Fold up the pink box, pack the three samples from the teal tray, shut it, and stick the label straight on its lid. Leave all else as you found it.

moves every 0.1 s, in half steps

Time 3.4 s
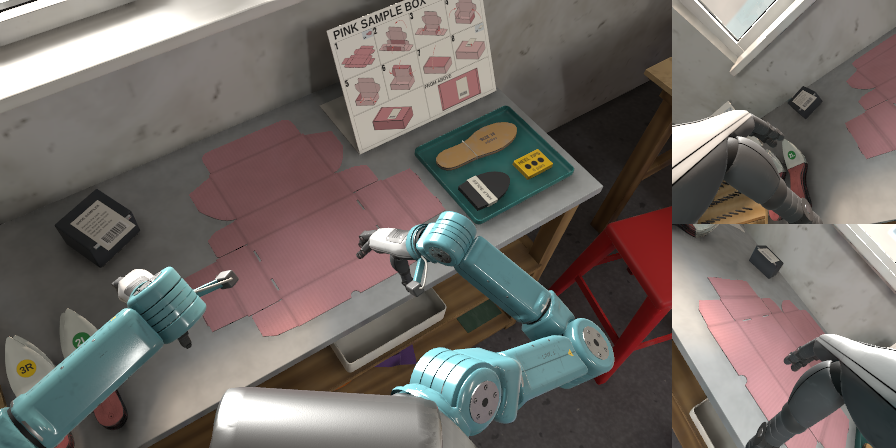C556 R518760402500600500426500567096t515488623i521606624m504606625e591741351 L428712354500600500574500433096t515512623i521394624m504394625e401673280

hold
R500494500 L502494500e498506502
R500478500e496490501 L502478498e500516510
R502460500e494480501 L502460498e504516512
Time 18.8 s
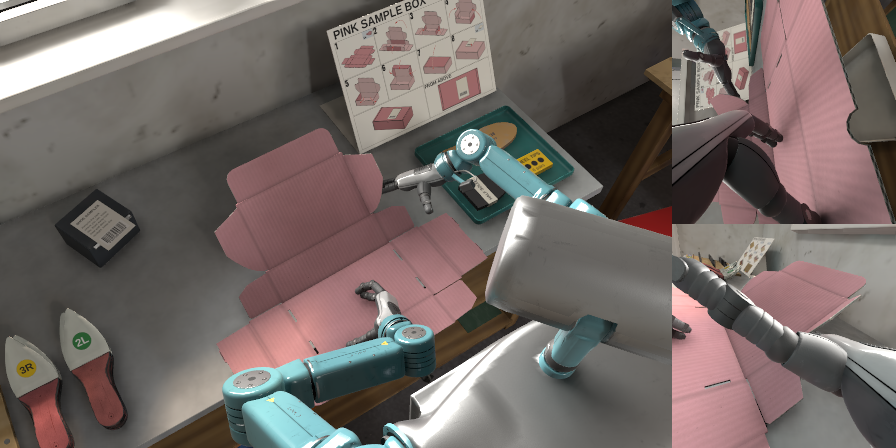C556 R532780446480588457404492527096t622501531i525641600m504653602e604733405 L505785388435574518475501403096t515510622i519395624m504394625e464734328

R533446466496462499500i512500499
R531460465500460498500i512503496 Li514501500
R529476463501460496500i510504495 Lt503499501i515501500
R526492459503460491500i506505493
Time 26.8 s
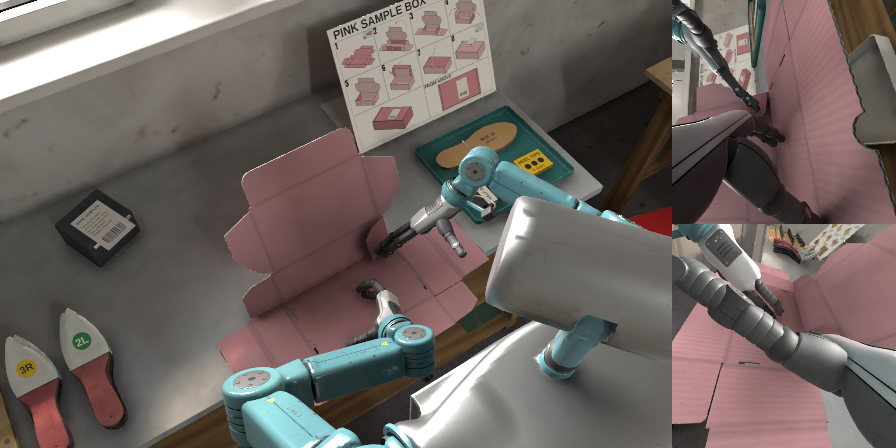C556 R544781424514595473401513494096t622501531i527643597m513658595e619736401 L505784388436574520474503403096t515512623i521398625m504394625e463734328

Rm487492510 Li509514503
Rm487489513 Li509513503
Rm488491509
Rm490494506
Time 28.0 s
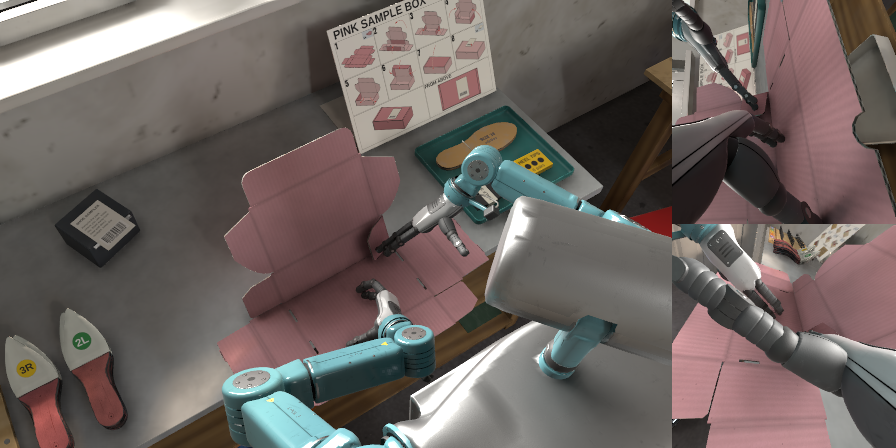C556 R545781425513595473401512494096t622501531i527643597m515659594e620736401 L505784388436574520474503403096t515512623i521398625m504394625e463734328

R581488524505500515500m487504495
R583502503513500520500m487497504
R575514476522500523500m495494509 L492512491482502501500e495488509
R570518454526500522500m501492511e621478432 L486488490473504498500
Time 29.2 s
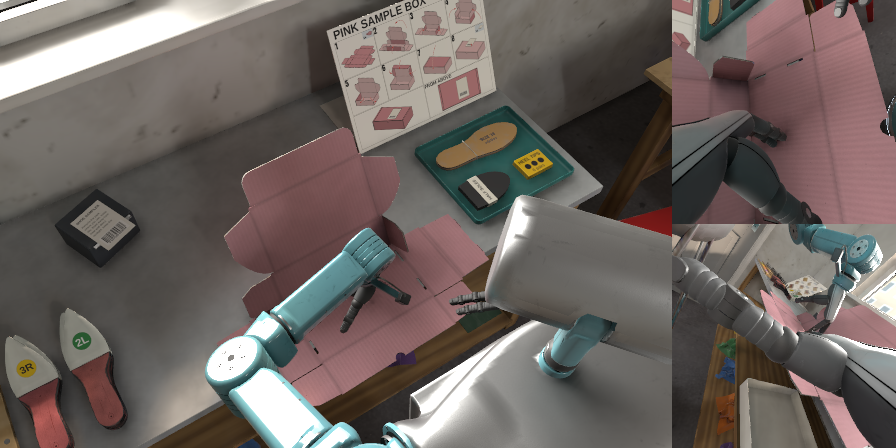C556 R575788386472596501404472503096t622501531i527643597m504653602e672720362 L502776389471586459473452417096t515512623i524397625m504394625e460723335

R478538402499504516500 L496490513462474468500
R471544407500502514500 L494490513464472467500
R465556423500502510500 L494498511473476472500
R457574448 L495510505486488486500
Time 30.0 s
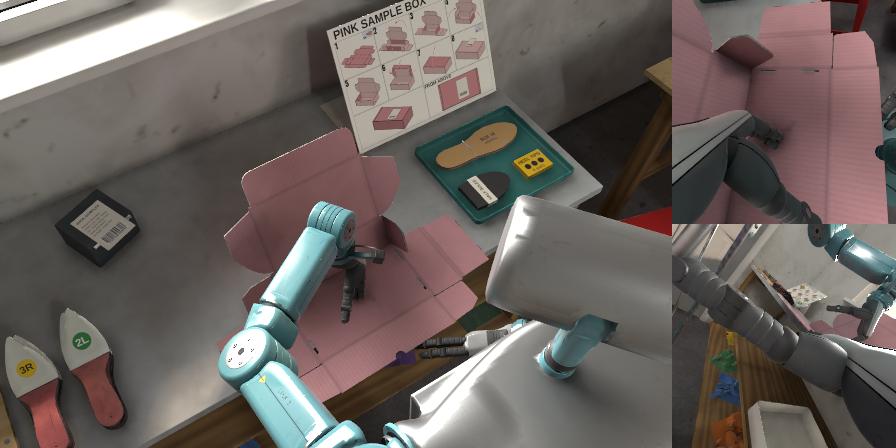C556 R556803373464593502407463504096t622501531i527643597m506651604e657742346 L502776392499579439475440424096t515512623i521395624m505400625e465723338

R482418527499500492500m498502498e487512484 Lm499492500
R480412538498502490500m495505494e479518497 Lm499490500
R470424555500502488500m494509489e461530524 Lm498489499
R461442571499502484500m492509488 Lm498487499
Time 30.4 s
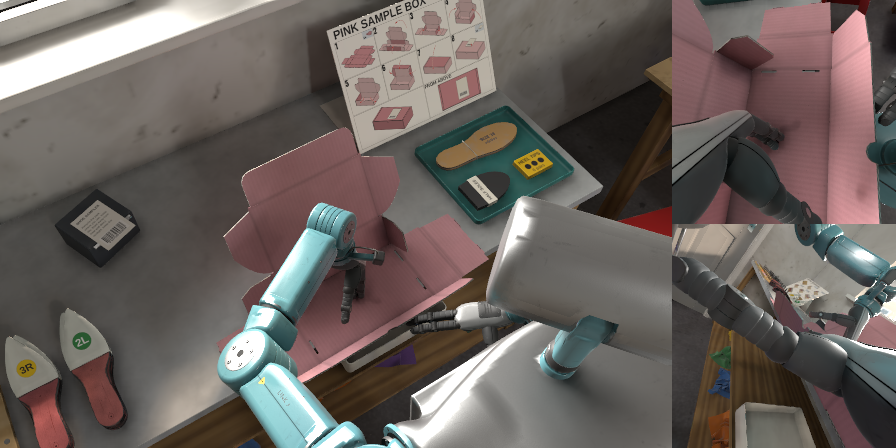C556 R552788381472596501404472504096t622501531i527643597m507650605e652746347 L502776392499580439475441423096t515512623i521395625m505400625e464723338

R458466578499502480500m490510486 L496520488498494500500i500498499m498486499
R458494578499502478500m488510486 L499524480510482498500m499485499
R465508562499504482500m487508487 L502526471520474497500m499484499
R481508533498504490500m488502496 L503528469521470495500i500498499m499483498
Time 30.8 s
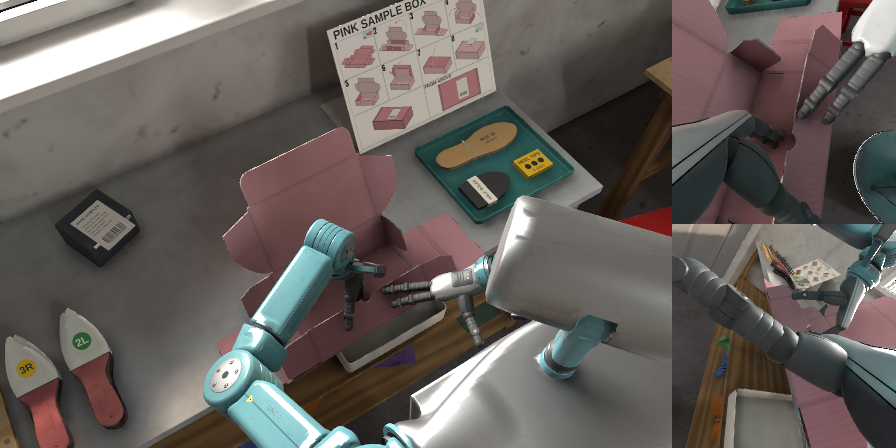C556 R545786394485599501401485504096t622501531i527643597m499661590e639752362 L503777390508587452485454413096t515512623i521397625m504397625e459726331

Rm493494508 L507530470521468495500m499483498e470530438
Rm500491512 L510532472520470497500i500497499m499484498e478530441
Rm505489515 L512532474520470499500m499485498
R503506506m510489514 L516534475522470499500
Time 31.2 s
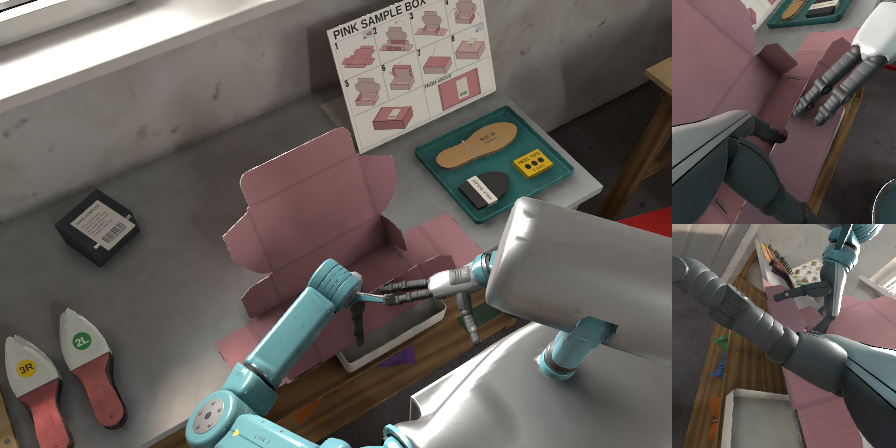C556 R544786395484599501401484504096t622501531i527643597m502657597e637753363 L505780386518595476505475403096t515512623i521396625m504390625e454732318

Rm512488514 L515530479516476499500
Rm509487513 L508524487504488499500m499492499
Rm502490510 L503520495m499495500
Rm492495505 Lm500498501
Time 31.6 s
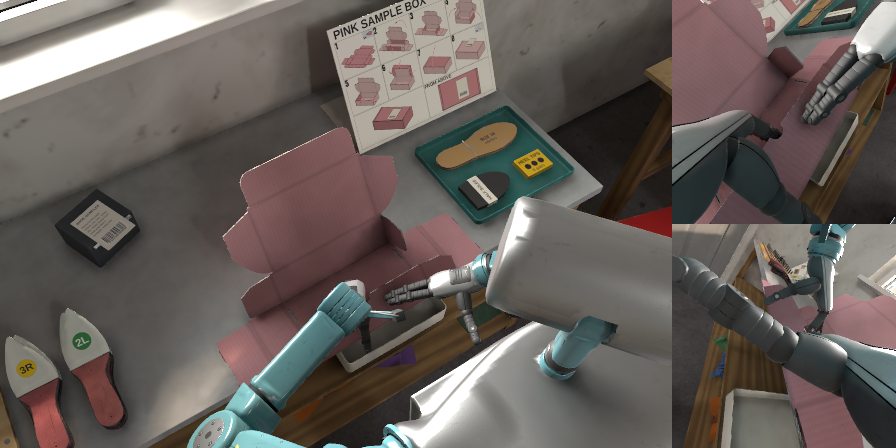C556 R544786395484599501401484504096t622501531i527643597m514649606e638753362 L507781385519597486513483402096t515512623i521395625m504387624e454736311

Rm487499501 Lm500499501
Rm487503497 Lm500500501
Rm487505493 Lm500501501
R505506503m487506491 Lm500504502
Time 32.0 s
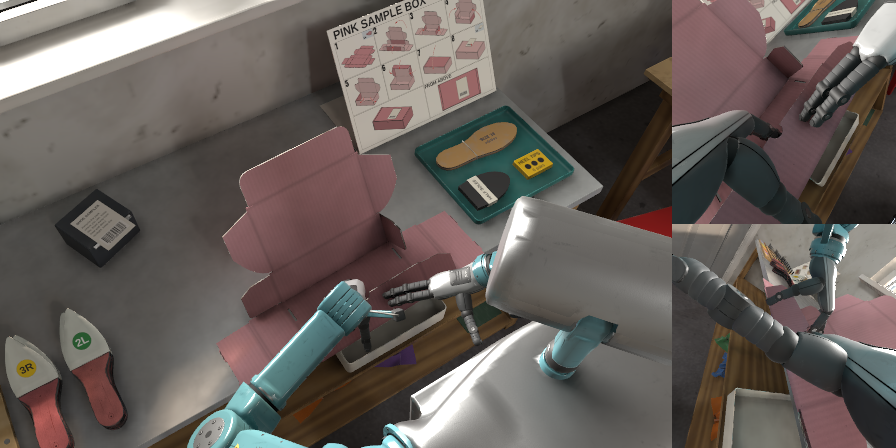C556 R544786394484599501401484504096t622501531i527643597m507652603e638753362 L507781385519597486513484402096t515512623i521395625m504386624e454736312

R534502495499502504500m487506491 Lm500505502
R572498482500502514500m488504495 Lm500507502
R597508487499502518500m494497505e608440452 Lm499507502
R602522504499502516500m502496507e596432466 Lm499508502
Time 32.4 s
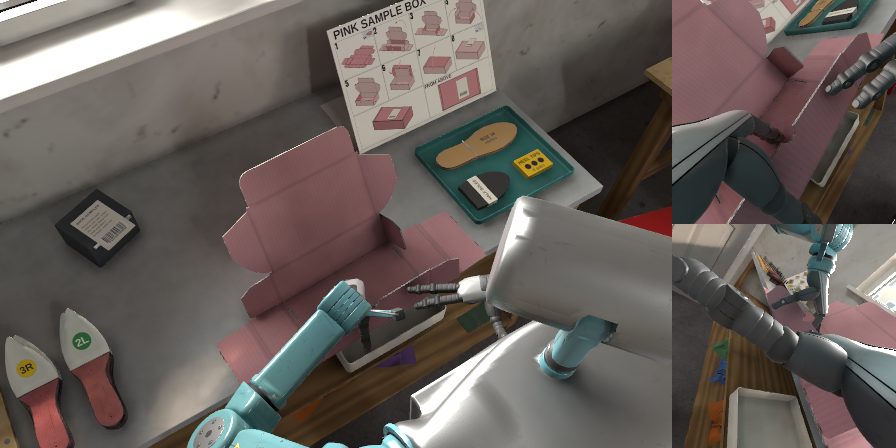C556 R559787392474597501403474504096t622501531i527643597m496658596e652745356 L507781386519597486513484402096t515512623i521395625m504387624e454736312

R588520518496504503500m511490513 Lm499510502
R571506523494504489500m513491511 Lm500511503
R552492520490504477500m513495506 Lm500512503
R539482516487506470500m503500500 Lm500513503
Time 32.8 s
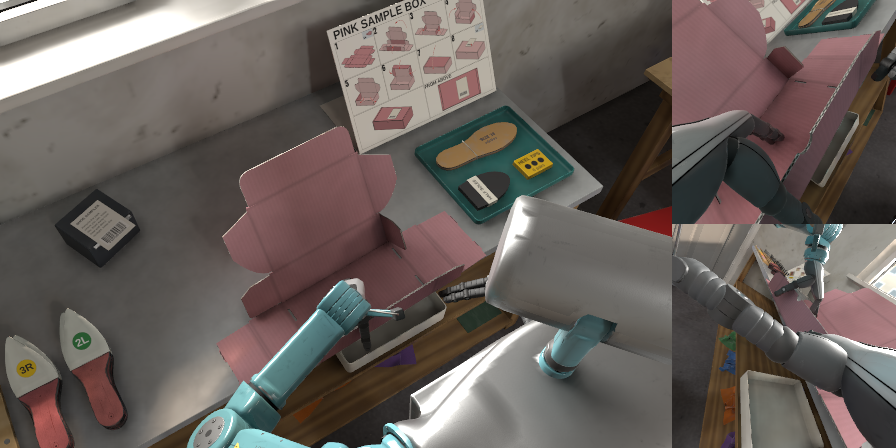C556 R573787396483598497402483508096t622501531i527643597m510649607e662735357 L507781386519597486513484402096t515512623i521395625m504388624e454736312

R533478515486506466500m497503496 Lm500514503
R531478515486506464500m494504495 Lm500515503
R531478517486506466500 Lm500516503
R531478517488504465500 Lm499517503
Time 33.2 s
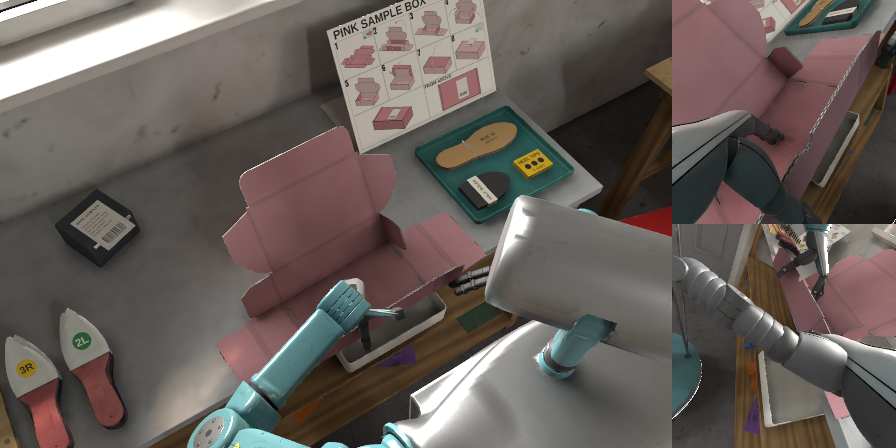C556 R580783399507599487401509513096t622501531i527643597m505653602e663732367 L507781386519597486513484402096t515513623i521395625m505390624e454736312

R514484538496492474500 Lm499517504
R492490564503480483500 Lt500499500m499516504
R467494574509470491500 Lt500498500
R450496569511466494500m499500500
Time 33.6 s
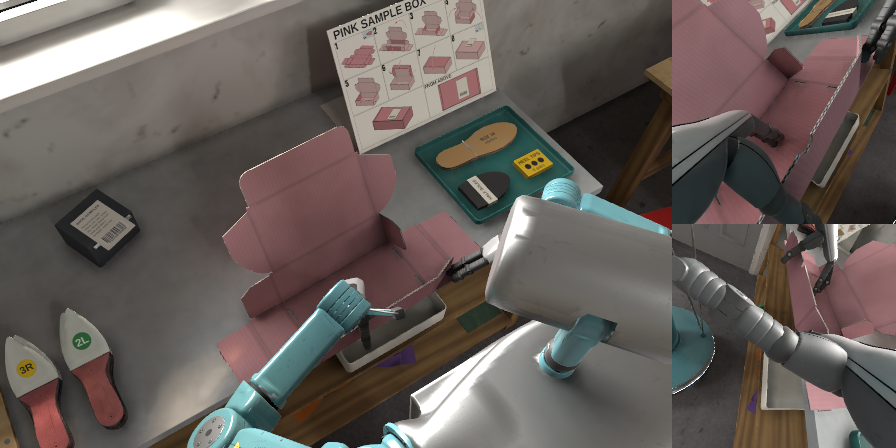C556 R578781411521598492402521497096t622501531i527643597m506653603e655732381 L507781386519597486512484402096t515511623i521395625m504394626e454736312

R438496555512466496500m497501499 Lt500497500
R431494539512466496500m495502498 Lt500497501m499513502
R433494523514466498500m495503497 Lt500496501
R437494510514466498500m496503496
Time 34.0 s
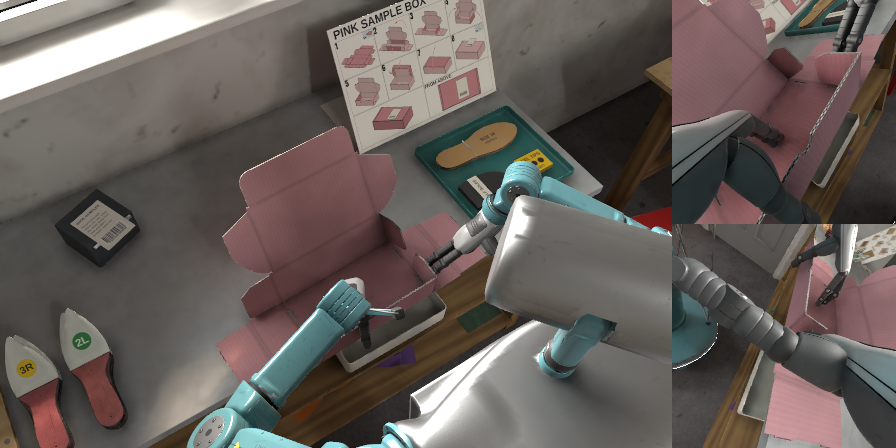C556 R565780419524597507406525475096t622501531i527643597m501654602e639736392 L507781386519597486512484402096t516509623i521395625m504394626e454736312

R445494499514468498500m500503496
R450492490514466498500i501502498m503502497
R456494479516466497500i501503497 Lm499512502
R463498470514468500500i502503496m503503496
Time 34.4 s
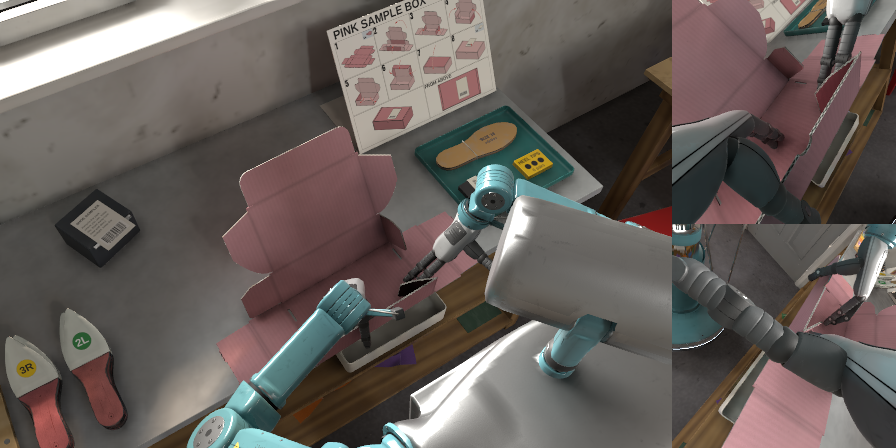C556 R555778417522595523415530456096t622501531i526643597m503654601e629738396 L507781386519597486512484402096t516507623i521395625m504397626e454736312

R476500474510478500500i503503496 Lm499508501
R490500487504490499500i504503497m501502497
Ri504501499 Lm499506502
Ri504499502 Lm499505502
R502502500i503497504 Lm499504502
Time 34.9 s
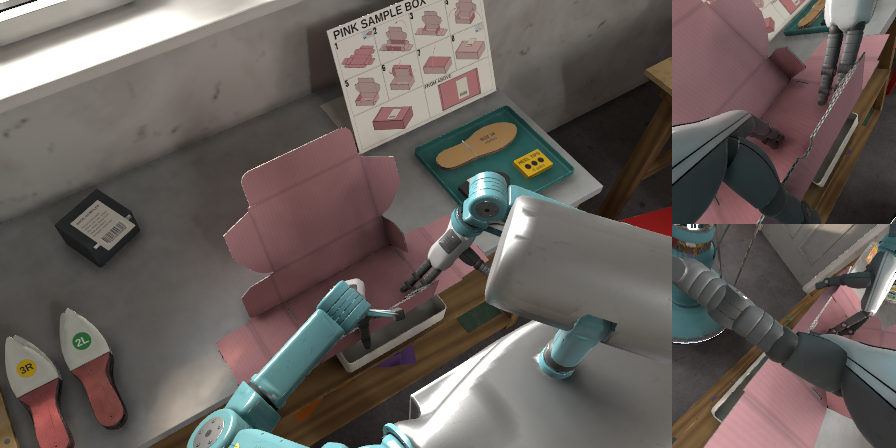C556 R552778415521594527419532452096t622501531i527645595m505654602e627738396 L507781386519597486512483402096t516508623i521395625m504398626e454736312

Ri503495505 Lm499503502
Ri502498502 Lm499502501
R502502502i502502497 Lm499501501
R512502512494510501500i501503495 Lm499500501
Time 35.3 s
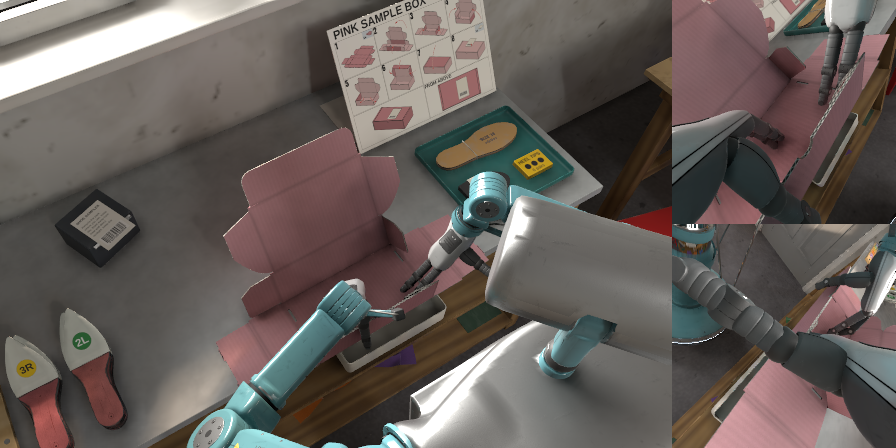C556 R553778415521594527418532452096t622501531i528642598m505654602e627738396 L507781386519597486512483402096t516508623i521395625m504398626e454736312

R527502528488524502500i500504494 Lm499499501
R537504530486530502500i499503495 Lm499499501
R542506522486532502500i498502497e532500485 Lm499498501
R546506511486534502500i497500502 Lm499497501
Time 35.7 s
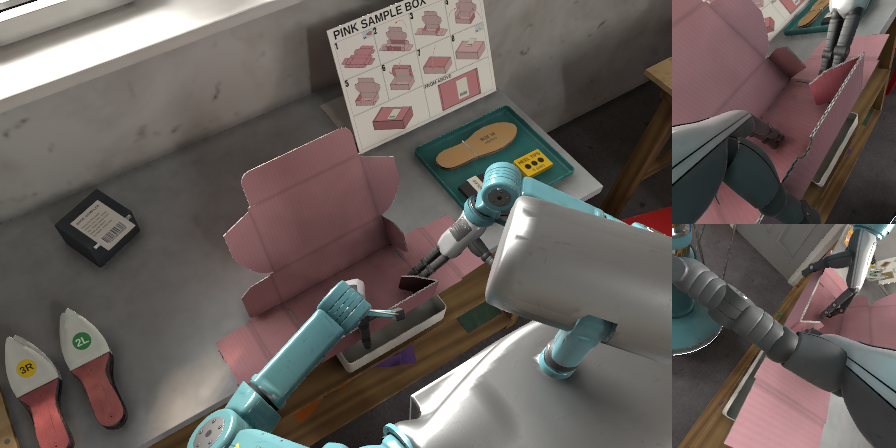C556 R560779419523596514410526466096t622501531i527646592m505654602e632738395 L507781385519597486512483402096t516507623i521395625m504398625e454736312

R553508504486534502500i499498504 Lm499496501
R568508493488534502500i500497504
R582508481488532502500 Lm498495501
R562504484492522501500i501499501 Lt500501500
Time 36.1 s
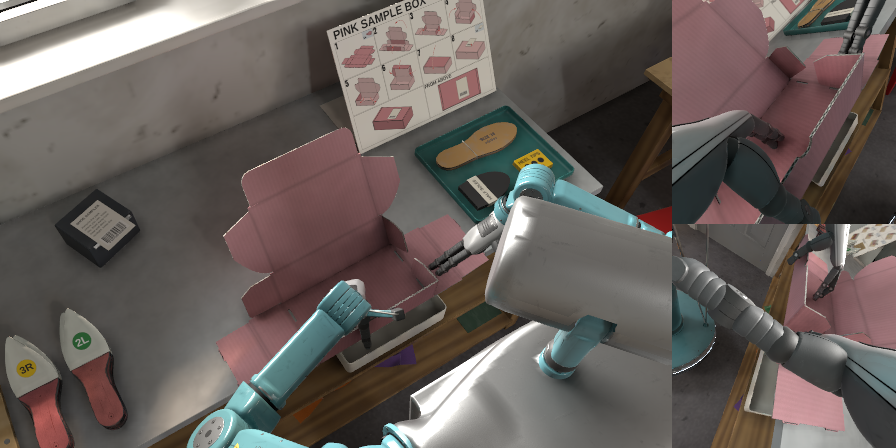C556 R574780417523597499403522487096t622501531i526644596m505654602e646735388 L507781385519597486512483402095t516507624i521395625m504397626e454736312

R525502494 Lm498494501
Lm499494501
Lm499493500
Lm499492500
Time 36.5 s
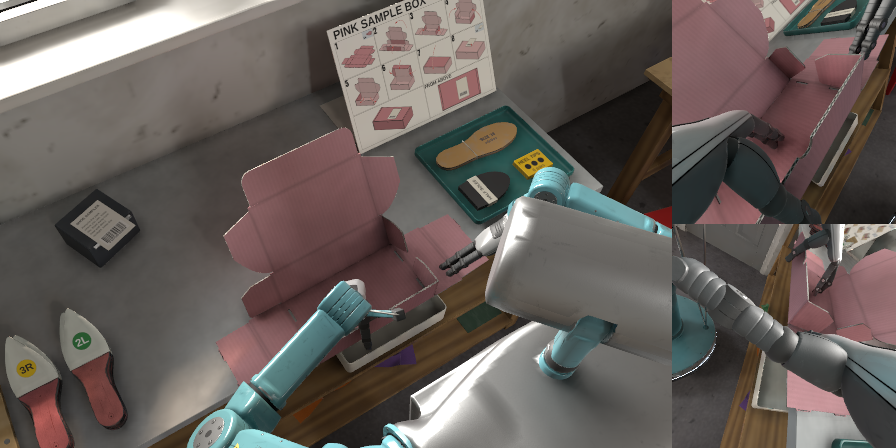C556 R577780416522597497403522490096t622501531i526644596m505654602e650733386 L507781385519597486512483402096t516508623i521395625m504397626e454736312

Lm499491499
hold
R503496504496508511500t492490530i497477521m500466522 Lm499490499
R507486505491524530500t472484559i495458529m500448523 Lm499490499
R511478508485536545500t443483575
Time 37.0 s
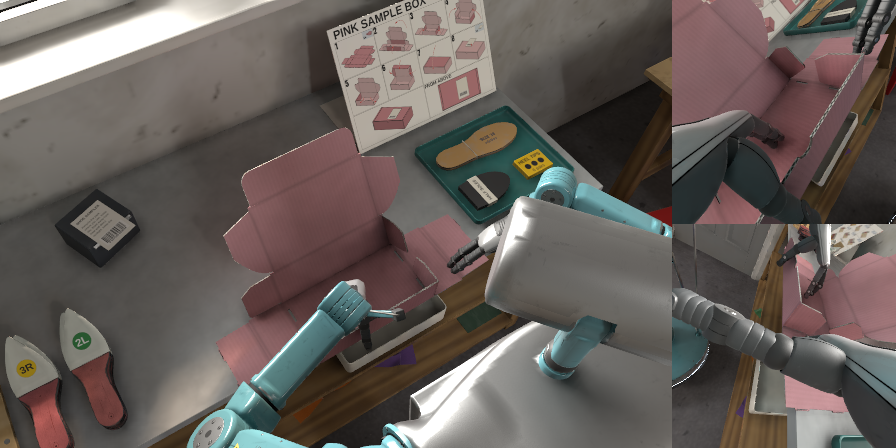C556 R577779416513599493401512497096t615495559i524626613m505627622e653732383 L507781385519597486512483402096t516508623i521395625m504396626e454736312

R511474508484540551500t415493564e545502428 Lm499489499
R514474510484540551500t418504539i499495502m500497501e531516416
R513476508484540551500t447519519i499495501m500497501 Lm499488498
R513478508484542551500t474507504i500501499m499499500
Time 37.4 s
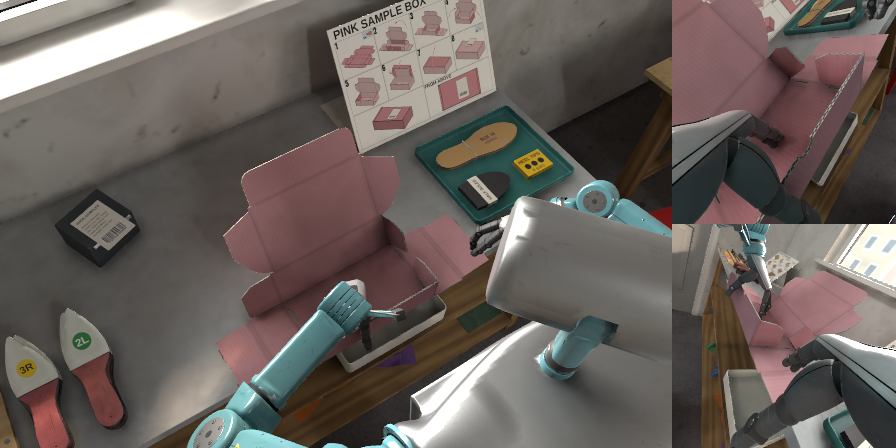C556 R578773417472595484406477526096t524490624i521601626m505604626e660735367 L507781385519597486513483402096t516508623i521395625m504396626e454736312

R513480506484542551500t492508502i500496501m500495500
R513480506484542551500t496496499i500503499m499500500 Lm499487498
R511480504486540551500m500501500
R507492505486540551500
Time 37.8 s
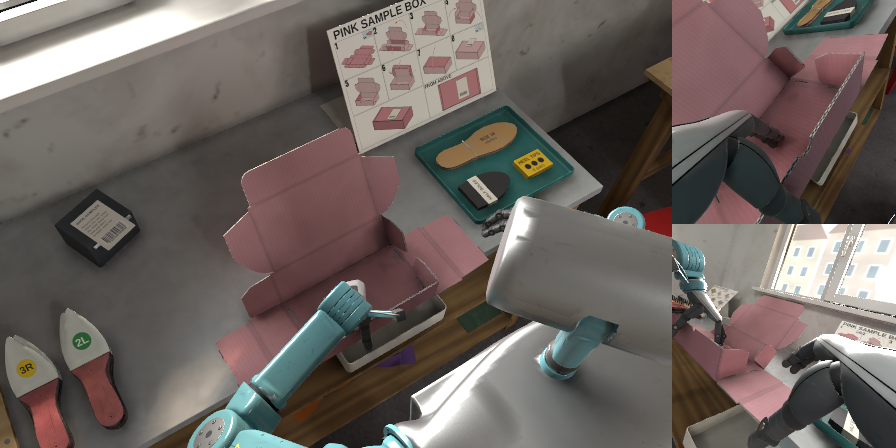C556 R580767418435575489433451555093t515493625i521600626m504601626e656743347 L507781385519597485513483402096t516508623i521395625m504395625e454736312

R503514506484540551500 Lm500487498
R501532504484540551500i500501500
R497540505484540551500e411540435 Lm500486498
R495542505484540551500e423528450
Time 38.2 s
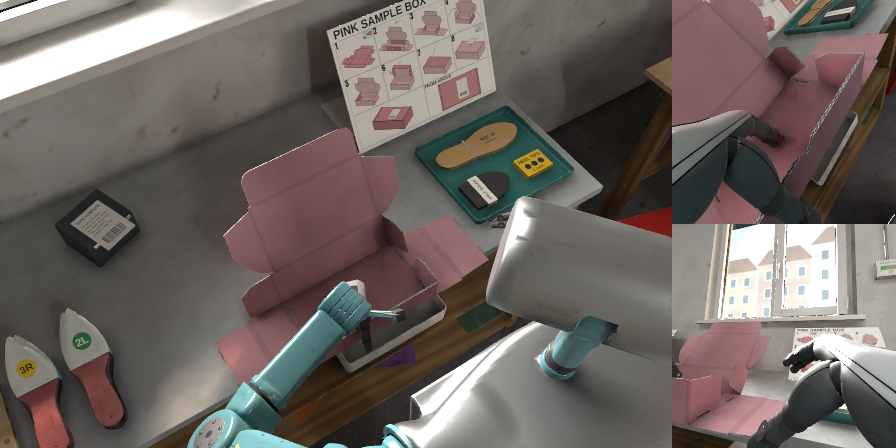C556 R580771419411545505474440576095t515492624i521602625m504602625e639752332 L507781385519597485513483402096t516508623i521395625m504395625e454736312

R495544505484540551500e425522459
R493552509485538545500e415522475
R487568518488530536500e412524504 Lm499485498
R485562521492520524500e433520523
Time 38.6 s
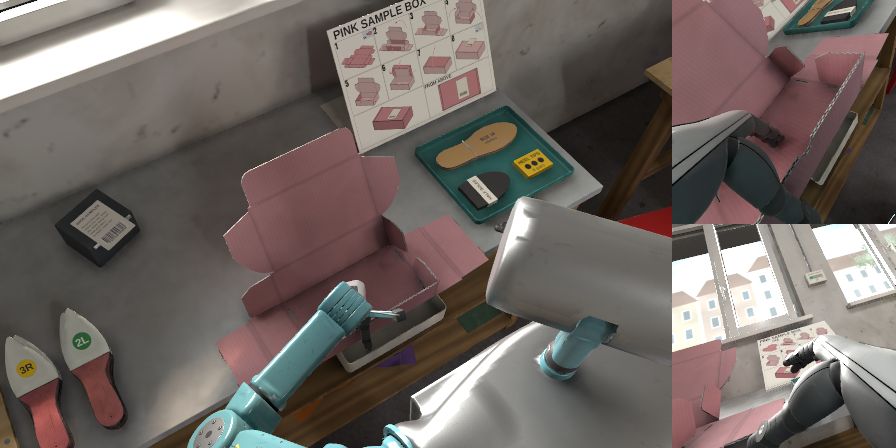C556 R578780422405515527515446583095t515492624i521602625m504602625e622757327 L507781385519597485513483402096t516508623i521395625m504395625e454736312

R490536512496508511500
R497512505498502502500 Lm499485497
Lt500500499
hold
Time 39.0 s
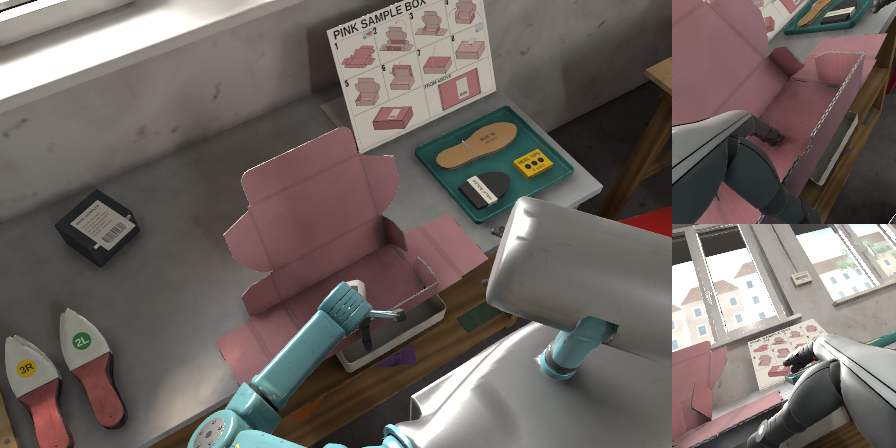C556 R577785423405511530521449583095t515492624i521602625m504602625e618759330 L507781385519597486513483402096t516508623i521395625m504392625e454736312

R498500502
Lt499499500m499489498
hold
hold
Lm499490499
hold
hold
Lm499490499
Lm499491499
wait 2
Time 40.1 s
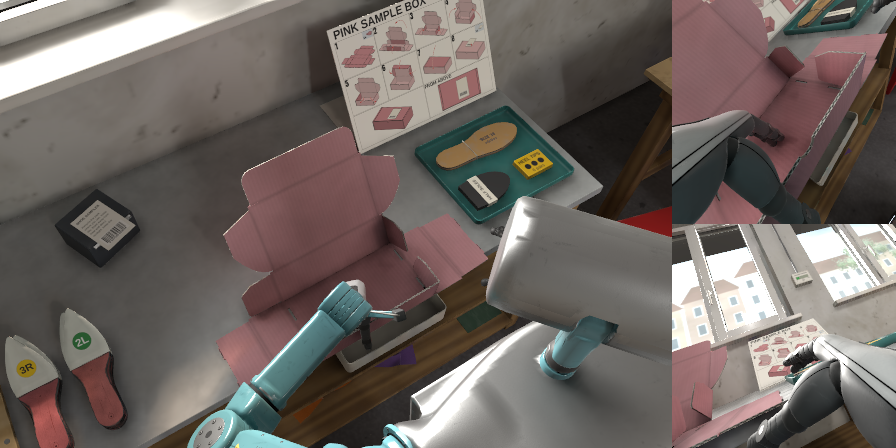C556 R577785423405511530521449583095t515492624i521602625m504602625e618759330 L507781385519597486513483402096t516508623i521395625m504392625e454736312

hold
R489500518 Lm499492499
R479498534
R474498541
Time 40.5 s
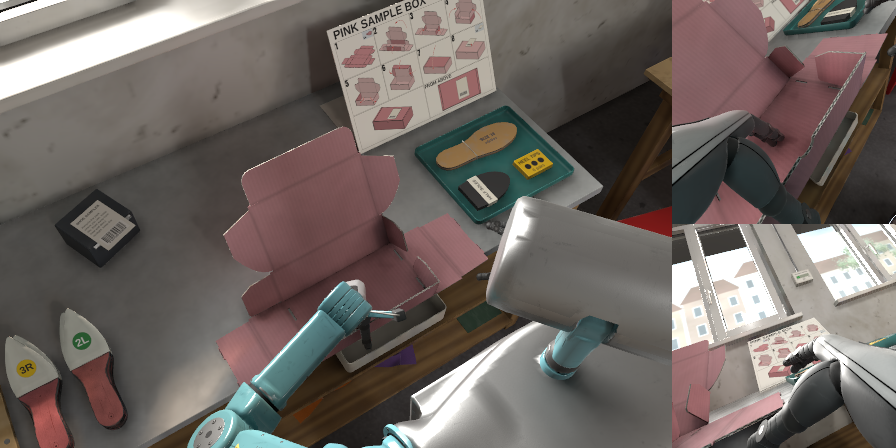C556 R574784427405511530521449583095t515492624i521602625m504602625e617759332 L507781385519597486513483402096t516508623i521395625m504393625e454736312

R476498538498500500500
R484486529484498503500
R493474517471496507500 Lm499493499
R496472511465496510500
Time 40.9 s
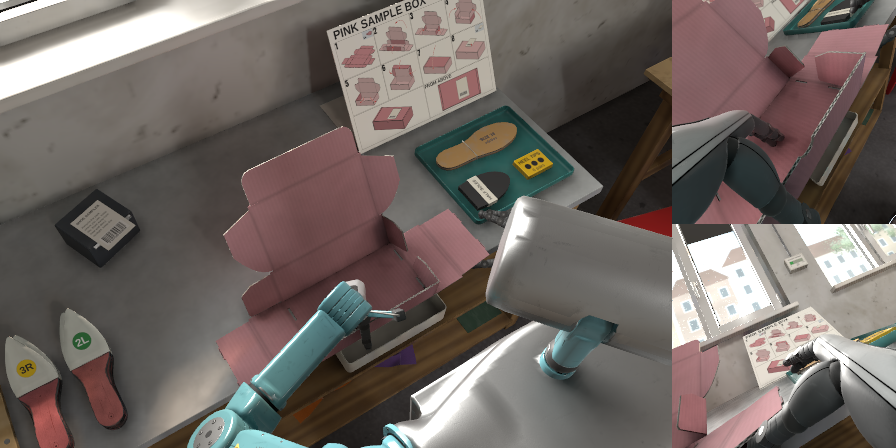C556 R572780432404511527520461590096t514491624i521602625m504602625e618759334 L507781385519597486513483402096t516508623i521395625m504392625e454736312

R490474512463494510500
R485476510463492510500t501501500e566486510
R481478509465492510500e574482521 Lt501500500m498493500
R479484505465490508500t502501501
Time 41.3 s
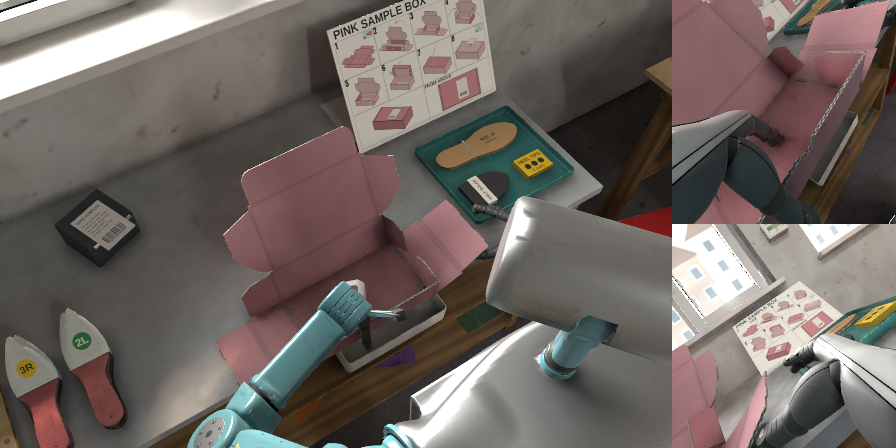C556 R568775434402510518517487598096t513491624i521602625m504602625e631756336 L507781385519597486513483402096t516508623i521395625m504393625e454736312

R476486504464488506500t503501501 Lm499494500
R474488502464488504500 Lm499494500
R472488502462488504500
R472490504462488504500t503501501 Lt499500500
